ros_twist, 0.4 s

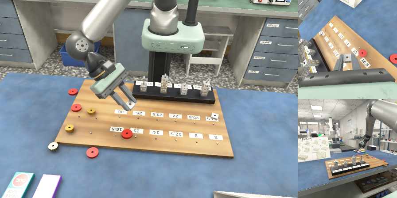R 662 -100 105, 14 62 -77, 79 -54 -30, 23. Base. Camera 1186 -27 579, -76 -2 -65, -6 100 5

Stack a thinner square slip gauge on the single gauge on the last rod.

twist: {linear: {x: -0.146, y: 0.027, z: 0.072}, angular: {x: 0.24, y: -0.35, z: 0.59}}
gripper: {position: 0.000}
cmd_vel: {linear: {x: 0.000, y: 0.000}, angular: {z: 0.000}}
